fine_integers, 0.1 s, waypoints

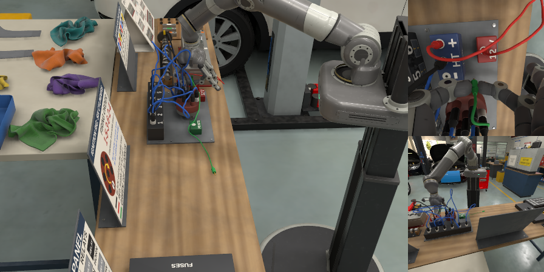R 648 -273 106, -5 -4 -100, -99 -13 6, 6, tips 0 -18 157, 30 94 176, 0 11 160, -30 105 172. Base. Camera 338 1501 1171, 11 -79 -60, -99 -17 3
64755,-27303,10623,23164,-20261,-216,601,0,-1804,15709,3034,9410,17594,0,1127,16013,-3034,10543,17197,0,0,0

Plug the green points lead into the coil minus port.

67626,-26824,10319,23307,-20388,19,0,0,-263,14837,3034,9500,17605,0,-1383,14317,-3034,10823,17004,34,0,0
